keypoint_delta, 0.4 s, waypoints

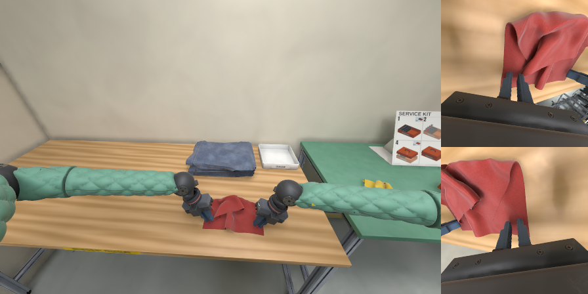R 154 636 399, -38 92 4, 92 38 -8, 13. L -50 636 423, 42 91 -6, 89 -43 -15, 12. Base. Head 3 33. Camera 1455, 0 55 84, 100 0 0

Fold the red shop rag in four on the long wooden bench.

R504503458496499498505502498 L489504451504498504496502503 B500500500
